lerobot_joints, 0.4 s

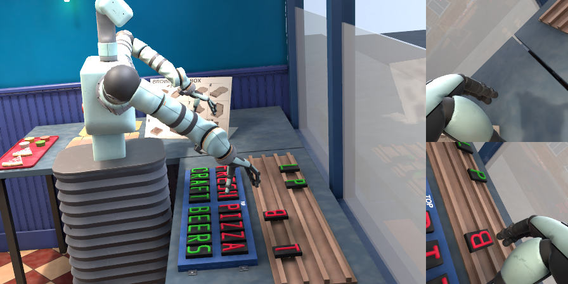R joints 34 110 -66 118 104 -15 -4, 361 -434 146, -1 0 -100, 93 37 -1, 81, tips 13 -9 104, 17 88 105, 3 88 105. L joints 31 109 -59 126 53 -33 74, 377 420 157, 1 0 -100, -100 0 -1, 81, tips 13 9 104, 18 -87 105, 3 -89 105. Torso joints 307. Base. Camera 96 -1841 743, 13 94 -30, 98 -16 -8
{"right_j1.pos": 33.5, "right_j2.pos": 110.3, "right_j3.pos": -66.2, "right_j4.pos": 117.8, "right_j5.pos": 103.7, "right_j6.pos": -15.3, "right_j7.pos": -4.1, "right_grip.pos": 100, "right_thumb_x.pos": 12.6, "right_thumb_y.pos": -9.0, "right_thumb_z.pos": 103.7, "right_index_x.pos": 17.5, "right_index_y.pos": 87.8, "right_index_z.pos": 104.6, "right_middle_x.pos": 3.2, "right_middle_y.pos": 88.0, "right_middle_z.pos": 105.2, "left_j1.pos": 31.4, "left_j2.pos": 108.5, "left_j3.pos": -59.1, "left_j4.pos": 125.9, "left_j5.pos": 52.8, "left_j6.pos": -32.8, "left_j7.pos": 74.2, "left_grip.pos": 100, "left_thumb_x.pos": 12.6, "left_thumb_y.pos": 9.2, "left_thumb_z.pos": 103.7, "left_index_x.pos": 17.6, "left_index_y.pos": -86.8, "left_index_z.pos": 105.0, "left_middle_x.pos": 3.2, "left_middle_y.pos": -88.5, "left_middle_z.pos": 105.4, "t1.pos": 306.9, "forward.pos": 0.0, "left.pos": 0.0, "turn_left.pos": 0.0}

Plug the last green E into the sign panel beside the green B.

{"right_j1.pos": 33.1, "right_j2.pos": 109.8, "right_j3.pos": -62.3, "right_j4.pos": 121.2, "right_j5.pos": 60.9, "right_j6.pos": -25.9, "right_j7.pos": 60.8, "right_grip.pos": 100, "right_thumb_x.pos": 13.0, "right_thumb_y.pos": -8.6, "right_thumb_z.pos": 103.8, "right_index_x.pos": 17.4, "right_index_y.pos": 87.2, "right_index_z.pos": 105.1, "right_middle_x.pos": 3.2, "right_middle_y.pos": 88.6, "right_middle_z.pos": 105.2, "left_j1.pos": 31.4, "left_j2.pos": 108.5, "left_j3.pos": -59.1, "left_j4.pos": 125.9, "left_j5.pos": 52.8, "left_j6.pos": -32.8, "left_j7.pos": 74.2, "left_grip.pos": 100, "left_thumb_x.pos": 12.6, "left_thumb_y.pos": 9.1, "left_thumb_z.pos": 103.9, "left_index_x.pos": 18.1, "left_index_y.pos": -87.5, "left_index_z.pos": 104.9, "left_middle_x.pos": 3.7, "left_middle_y.pos": -89.1, "left_middle_z.pos": 105.3, "t1.pos": 306.9, "forward.pos": 0.0, "left.pos": 0.1, "turn_left.pos": 0.0}
